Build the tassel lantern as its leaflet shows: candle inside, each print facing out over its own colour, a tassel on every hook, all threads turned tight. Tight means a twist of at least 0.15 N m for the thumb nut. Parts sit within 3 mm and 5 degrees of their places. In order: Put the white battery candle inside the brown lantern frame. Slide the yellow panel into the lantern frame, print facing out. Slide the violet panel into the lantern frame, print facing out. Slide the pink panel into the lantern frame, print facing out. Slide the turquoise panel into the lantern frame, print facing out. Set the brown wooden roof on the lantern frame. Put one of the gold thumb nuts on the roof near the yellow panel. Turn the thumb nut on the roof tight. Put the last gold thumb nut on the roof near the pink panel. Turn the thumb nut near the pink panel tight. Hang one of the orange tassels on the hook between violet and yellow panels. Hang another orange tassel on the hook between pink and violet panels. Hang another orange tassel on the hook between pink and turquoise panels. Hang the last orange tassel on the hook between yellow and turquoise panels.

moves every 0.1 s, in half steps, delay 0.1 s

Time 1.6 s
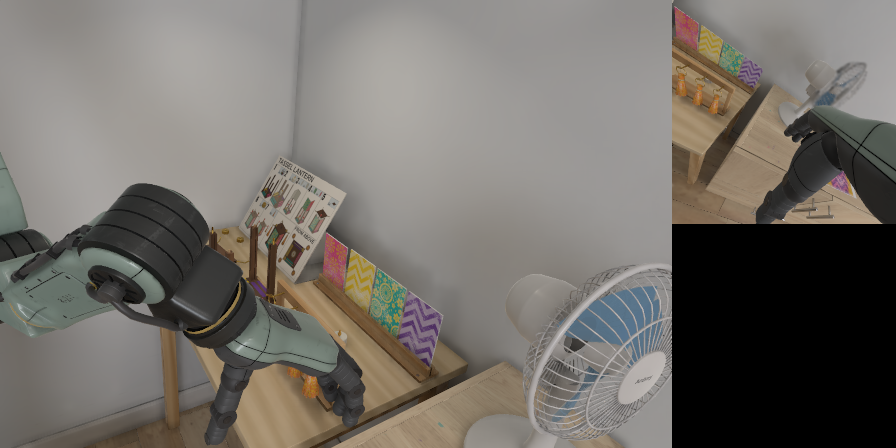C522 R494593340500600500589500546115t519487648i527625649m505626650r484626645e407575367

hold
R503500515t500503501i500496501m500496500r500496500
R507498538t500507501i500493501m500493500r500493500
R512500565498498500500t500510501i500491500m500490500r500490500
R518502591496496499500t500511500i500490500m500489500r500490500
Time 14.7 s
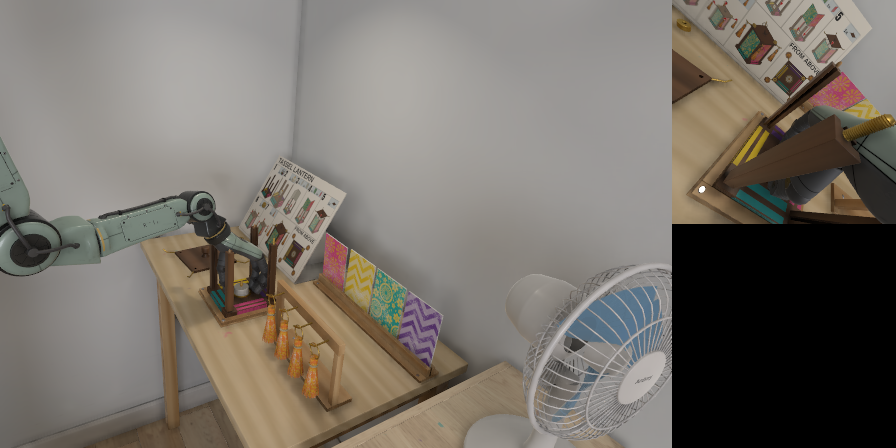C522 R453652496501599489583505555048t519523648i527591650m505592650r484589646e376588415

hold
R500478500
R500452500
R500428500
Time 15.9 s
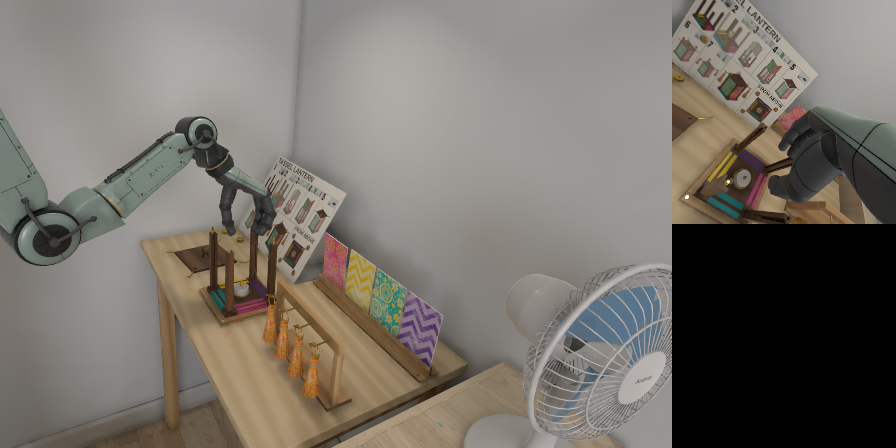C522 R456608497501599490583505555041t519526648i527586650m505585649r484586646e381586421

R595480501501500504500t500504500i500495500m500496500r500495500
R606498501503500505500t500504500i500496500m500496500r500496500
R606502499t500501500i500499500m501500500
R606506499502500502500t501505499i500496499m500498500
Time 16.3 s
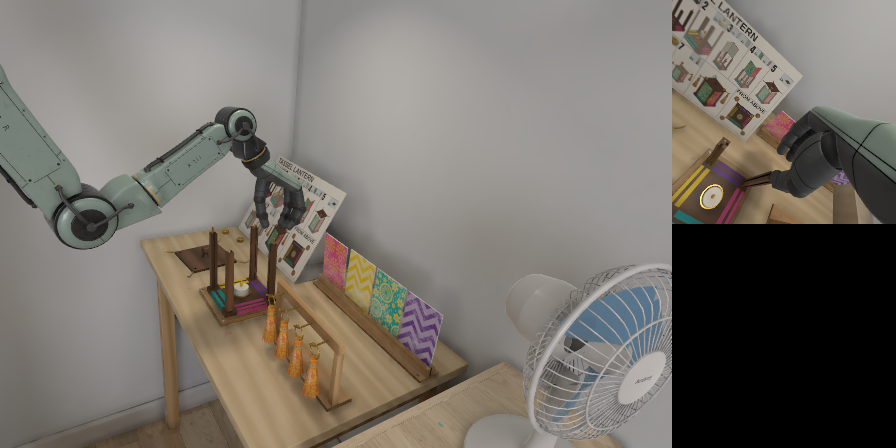C522 R476603497498600491583507556026t519533649i527579650m505578650r484579646e395581429

R606510501504502503500t500501500i500498500
R603514503504502503500t500502500i500498500m500499500
R601518502t500505499i500497500m500498500
R597522502502500500500t500501500i500499500m501500500
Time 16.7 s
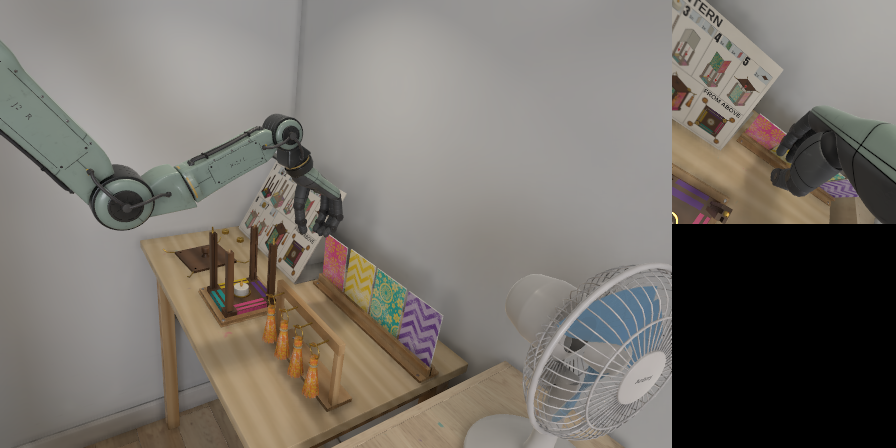C522 R499606497494599492583510555021t520536648i527576650m505577650r484578646e411572433

R591524501504500501500t500499500i500501500m500501500
R579522500504500501500m500501500
R567522500
R561522501502500498500
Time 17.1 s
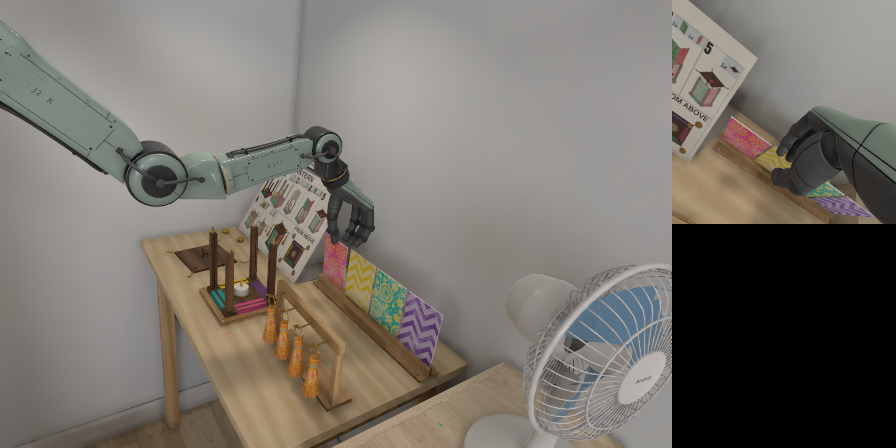C522 R517611497492599493582511556021t519536648i527576650m505577650r484578646e425560436

R550520503
R542514504502502500500
R524510500
hold
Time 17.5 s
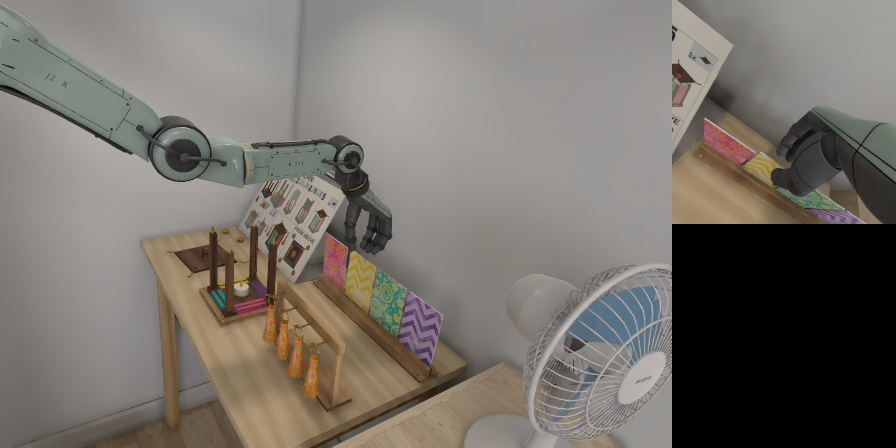C522 R528614498490599494583511555022t519536648i527576650m505577650r484578646e435548439

R500502502
hold
hold
R498516500
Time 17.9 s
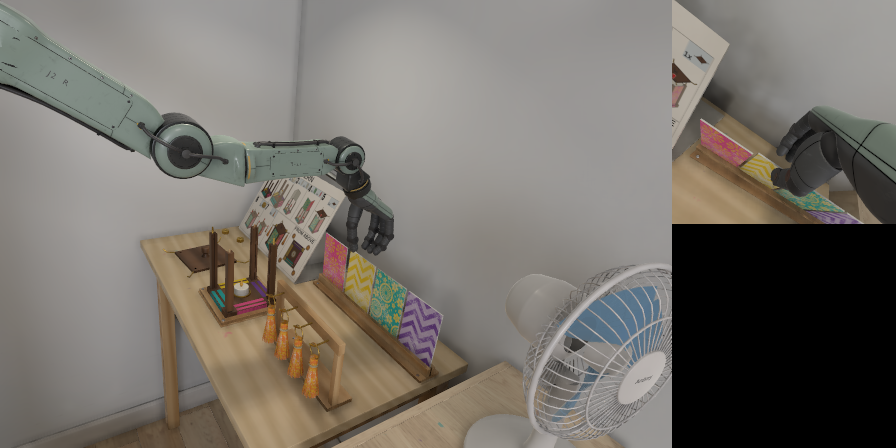C522 R528615498491599494583511555022t519536648i527576650m505577650r484578646e436547439

R498530500
R498540500
R500542502
R500540500
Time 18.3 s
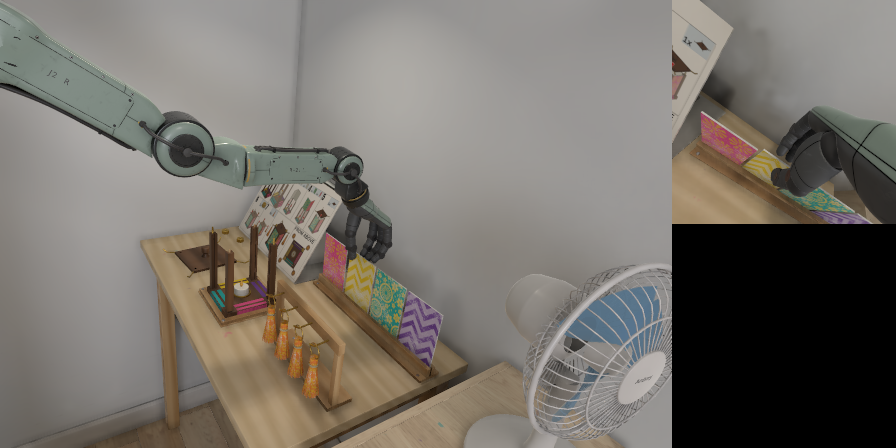C522 R528621498491599494583511555022t519536648i527576650m505577650r484578646e437546439

R500528500
R500514500
hold
hold
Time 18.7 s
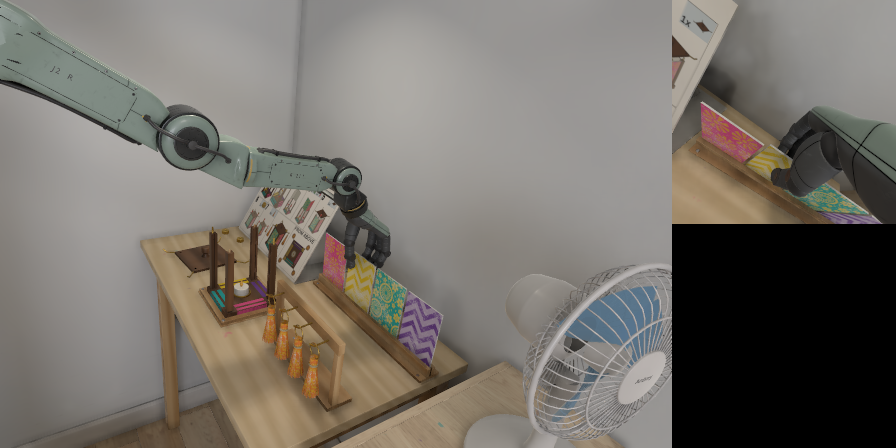C522 R528627498491599494583511555022t519536648i527576650m505577650r484578646e438543440

hold
R500504500
R500516500e498518500
R500530500e498538498
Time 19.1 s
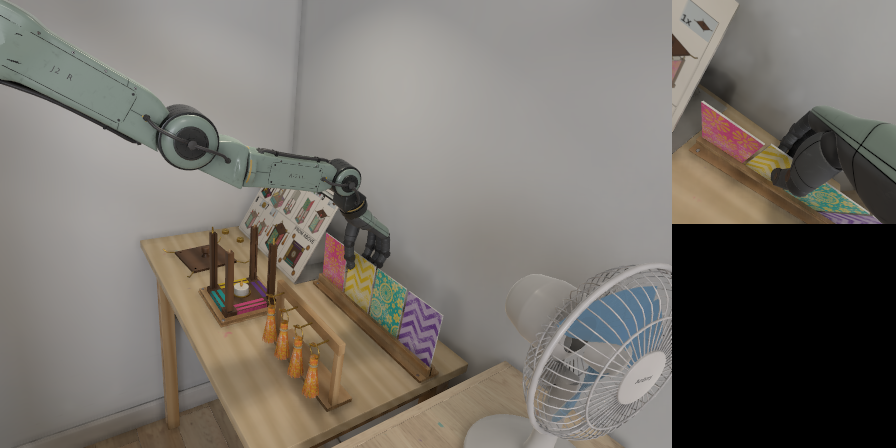C522 R528627498491599494583510555022t519536648i527576650m505577650r484578646e438543440

R500546500e500544500
R502552500e504536503
R500552500e504536503
R500546500e502538500
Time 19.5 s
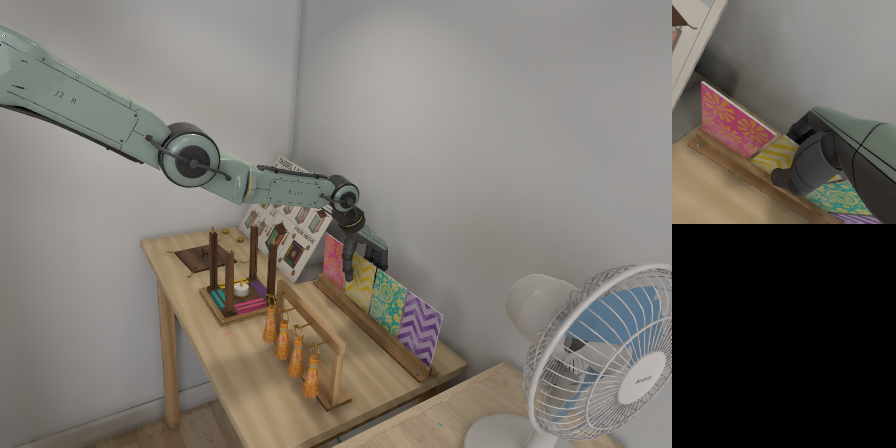C522 R528638498491599494583511555022t519536648i527576650m505577650r484578646e439551441

R502540500e500542500
R500538500e498548498
R500530500e492556497
R500518500e494538497
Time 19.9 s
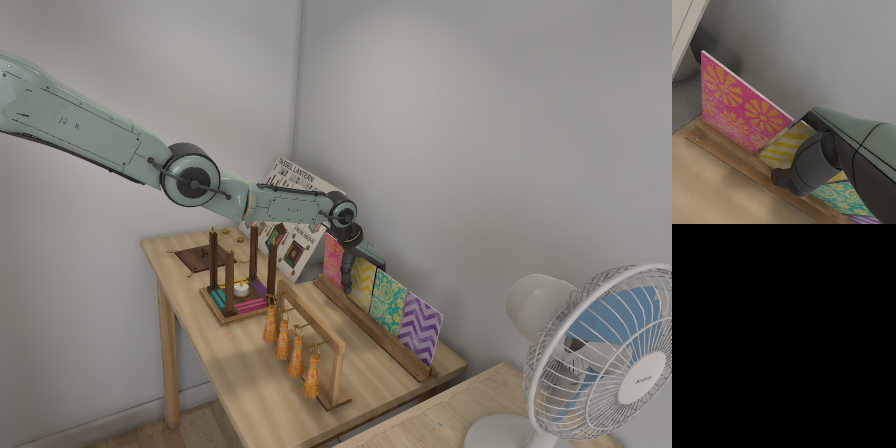C522 R528647498491599494583511555022t519536648i527576650m505577650r484578646e439561441

Re498512500
R500498500
hold
hold
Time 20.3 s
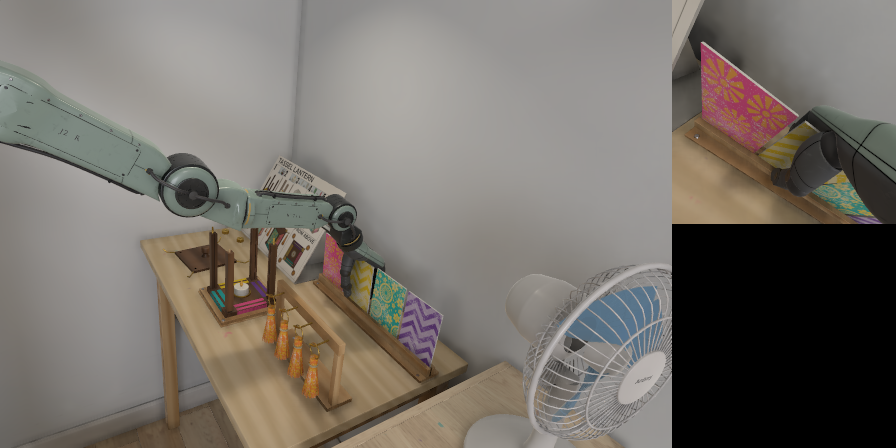C522 R528648498491599494583511555022t519536648i527576650m505577650r484578646e438566440

Rr500499500
Rt500503500i500496500m500496500r500496500
Rt500504500m500495500r500495500
Ri500495500m500495500r500495500
Rt500503500i500495500m500495500r500495500
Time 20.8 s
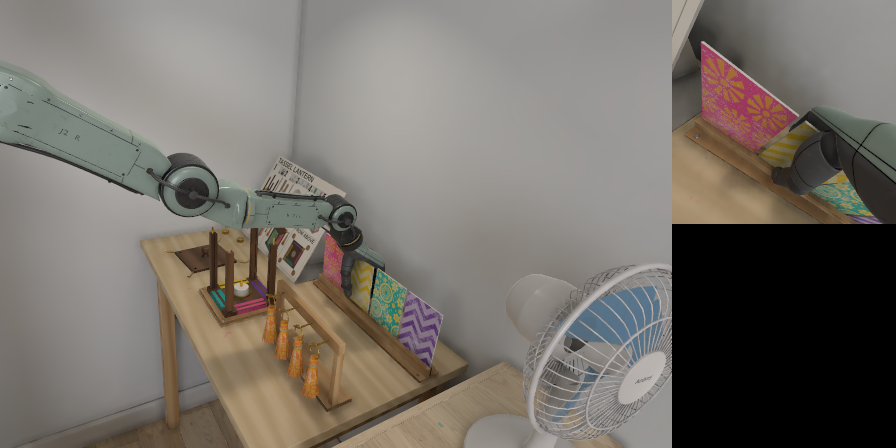C522 R528648498491599494583511555015t520539648i527573650m505573650r484573646e438565440

Rt500503500i500495500m500495500r500495500
Rt500503500i500495500m500495500r500495500
Rt500503500i500495500m500495500r500495500
Rt500503500i500495500m500495500r500495500
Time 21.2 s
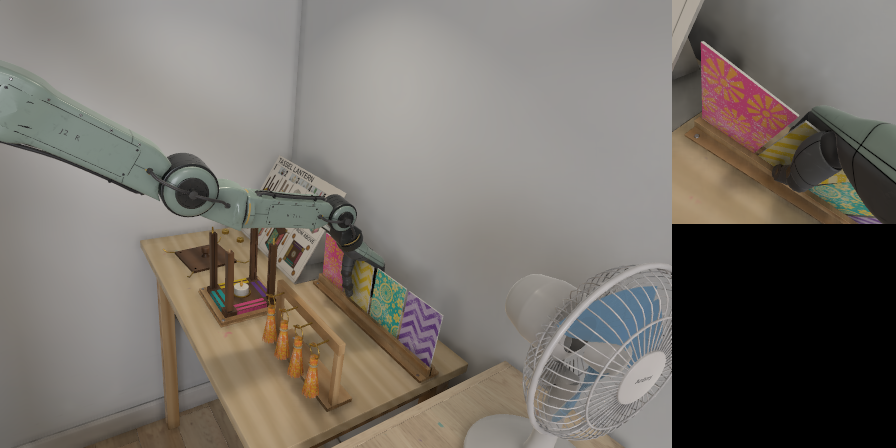C522 R528648498491599494583511555006t520542648i527567650m505567650r484567646e438565440

Rt500504500i500495500m500495500r500496500
Rt500499500i500499500m500499500r500496500
Rt500503499i500498499m500499499r500495500
Rt500507498i500496498m500499498r500498499
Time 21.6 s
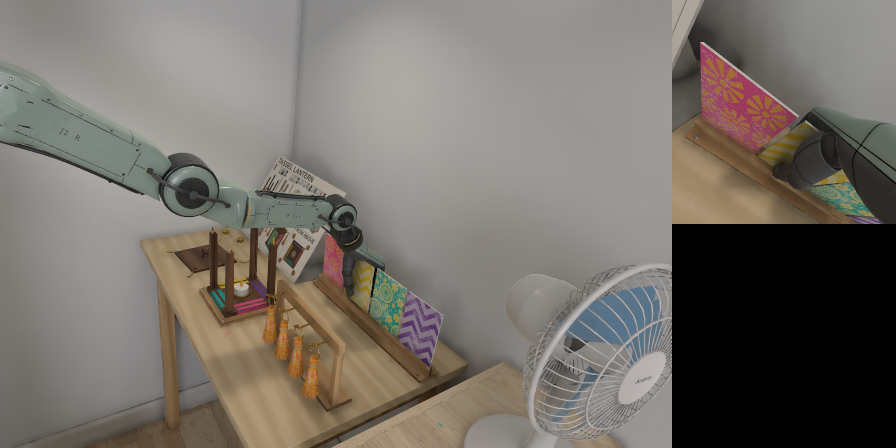C522 R528648498491599494583510555002t520543649i527564651m505564650r484563646e438565440

Rt501508498i500495498r500497499
Rt501508498i500495498m500497499
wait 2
Rr501496498
R498496500e498496500
R498486500e498486500
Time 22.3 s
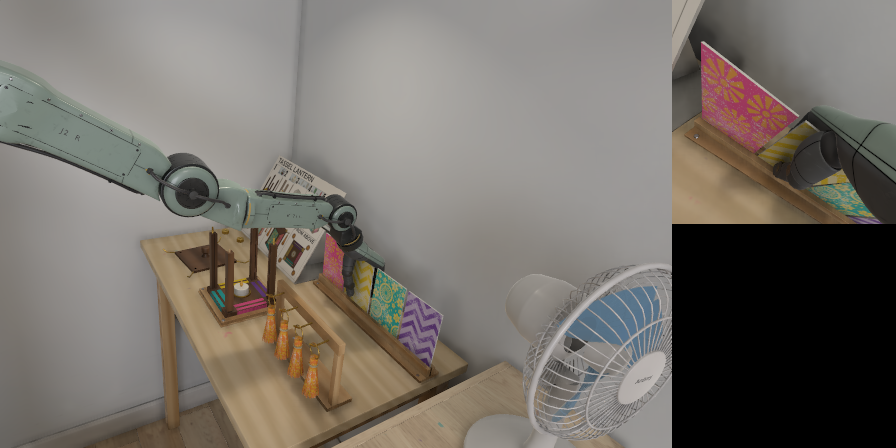C522 R528648498491599494583510555000t520545648i528563650m505564650r483563646e438565440

R498470500e500470500
R498456498e498462500
R498448498e496462497
R500448500e496464499
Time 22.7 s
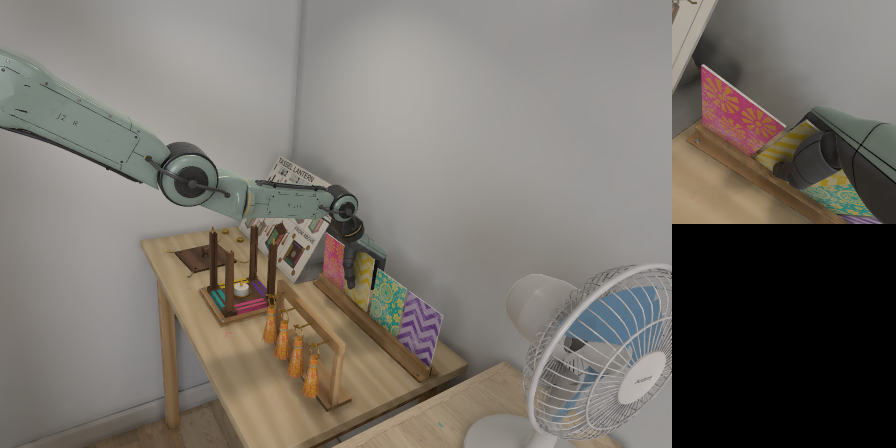C522 R528641498491599494583510555000t520545648i528564650m505563650r484561645e438560440

R502456502r500499500e500462500
R500462500e500464500
R500460500e498462500
R500462500e500458500
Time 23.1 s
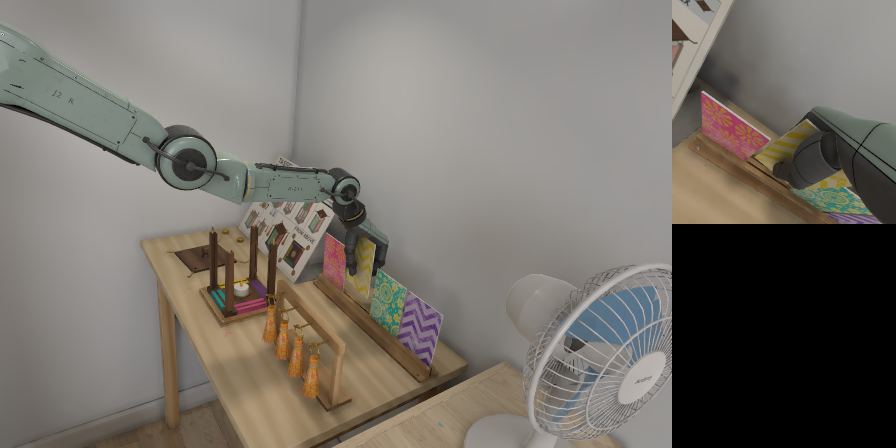C522 R528631498491599494583511555000t520545648i528564650m505563650r484560646e437553440

R500462500e502458500
R500462500e500462500
R500462500e500462500
R500462500e500460500
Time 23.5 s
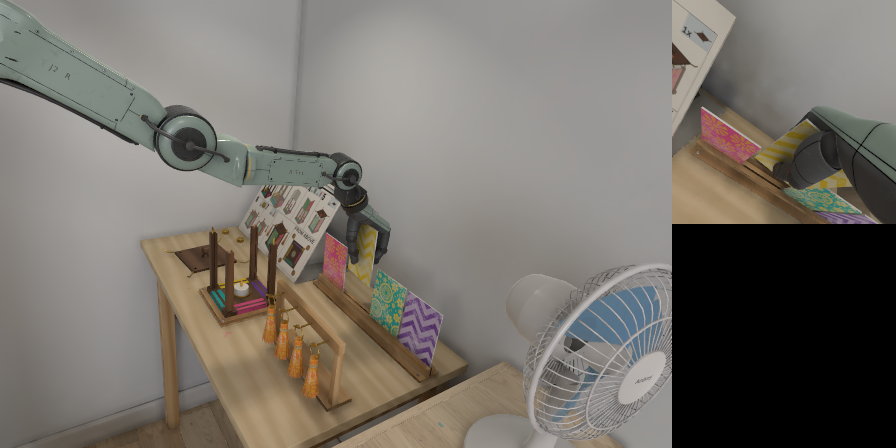C522 R528622498491599494583511555000t520545648i528564650m505563650r484560646e437544440

R500460500e500460500
R500462500e500460500
R500468500e502460500
R500476500e504456503
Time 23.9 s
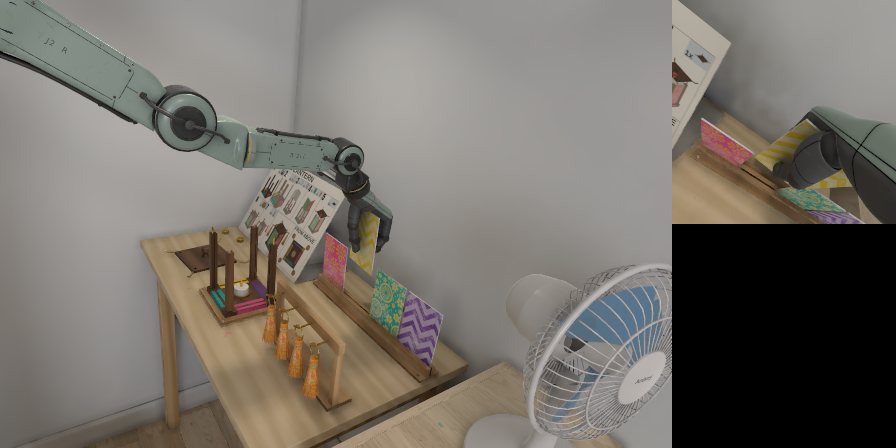C522 R528614498491599494583510555000t520545648i528564650m505563650r484560646e437535440

R500488500e502472500
Rt499508497i499494498e500492500
hold
hold
